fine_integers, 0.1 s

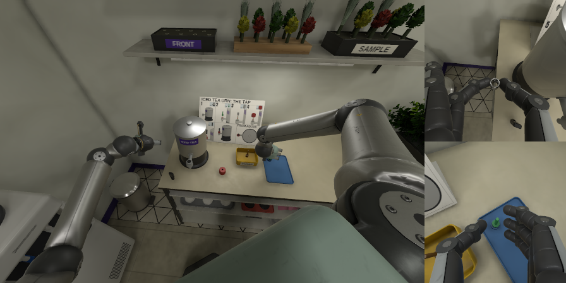R 488 -577 105, 27 -66 -70, -86 -49 13, 26, tips 0 -22 145, 23 21 147, 0 21 147, -23 21 147. L 731 22 219, 64 -35 -68, -48 -88 0, 10, tips 0 14 144, 23 -87 141, 0 -14 146, -23 -87 141. Base. Head -25 47. Camera 129 -35 783, 62 -28 -73, -42 -91 0
48756,-57666,10517,22169,-12064,8178,2562,0,-2242,14498,2303,2105,14664,0,2090,14688,-2303,2109,14653,73088,2187,21856,26292,-6676,11418,1022,0,1429,14421,2303,-8745,14107,0,-1363,14603,-2303,-8749,14105,0,0,0,-4286,8174

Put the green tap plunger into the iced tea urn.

48598,-58307,8990,22166,-12074,8181,2577,0,-2201,14507,2303,2136,14670,0,2025,14678,-2303,2185,14662,73038,2148,21881,26280,-6669,11421,0,0,824,14203,2303,-8907,14032,0,-383,14225,-2303,-8864,14059,4,-18,2,-4285,8174
